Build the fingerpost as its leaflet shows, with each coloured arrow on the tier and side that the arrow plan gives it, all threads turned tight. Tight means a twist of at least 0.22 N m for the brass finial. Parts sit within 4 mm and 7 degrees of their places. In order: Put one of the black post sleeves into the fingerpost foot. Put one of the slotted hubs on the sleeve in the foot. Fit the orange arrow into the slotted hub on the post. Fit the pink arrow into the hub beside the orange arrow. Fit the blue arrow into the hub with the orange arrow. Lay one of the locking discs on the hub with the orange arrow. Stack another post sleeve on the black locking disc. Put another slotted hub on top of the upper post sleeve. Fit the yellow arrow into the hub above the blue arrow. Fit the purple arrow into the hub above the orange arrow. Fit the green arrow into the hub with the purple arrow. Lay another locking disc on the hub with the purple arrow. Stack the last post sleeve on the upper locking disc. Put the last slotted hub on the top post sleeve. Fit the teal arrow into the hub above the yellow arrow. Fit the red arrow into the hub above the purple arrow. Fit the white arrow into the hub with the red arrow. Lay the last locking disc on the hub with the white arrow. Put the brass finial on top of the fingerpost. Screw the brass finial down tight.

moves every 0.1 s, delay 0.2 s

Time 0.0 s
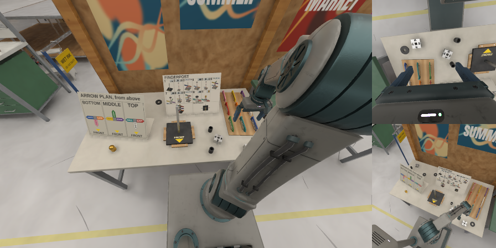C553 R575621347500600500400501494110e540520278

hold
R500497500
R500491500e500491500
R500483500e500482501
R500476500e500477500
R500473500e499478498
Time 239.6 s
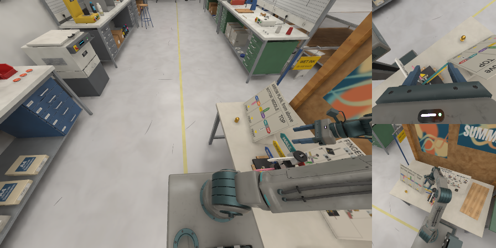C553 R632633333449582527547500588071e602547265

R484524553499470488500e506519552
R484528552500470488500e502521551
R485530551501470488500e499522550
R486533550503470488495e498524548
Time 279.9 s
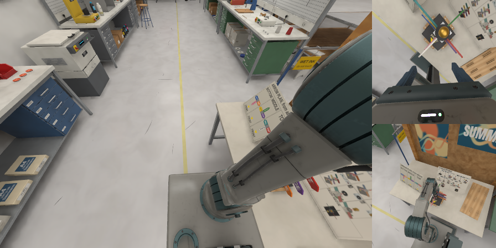C553 R617615297500600500581500442090e542520270

hold
hold
hold
hold
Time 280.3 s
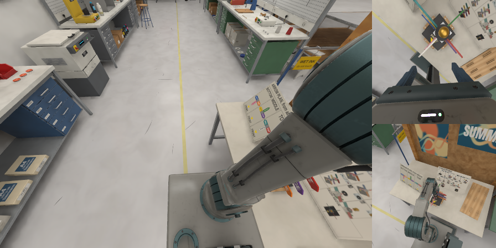C553 R617615297500600500581500442090e542520270

hold
hold
hold
hold
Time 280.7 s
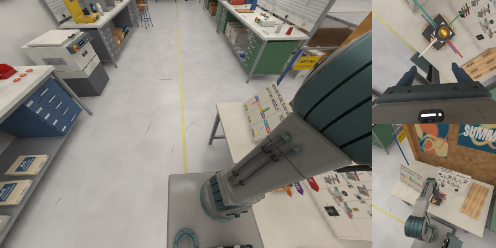C553 R617615297500600500581500442090e542520270

done
